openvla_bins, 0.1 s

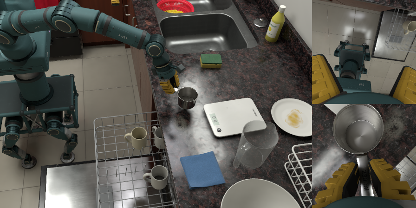R 66 -66 1299, 34 76 56, -48 65 -59, 14. L -188 -480 1458, -3 66 75, 17 75 -64, 87. Camera 1413, 3 -66 -75

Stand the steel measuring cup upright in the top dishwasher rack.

128 128 128 128 128 128 17 128 128 128 128 128 128 254
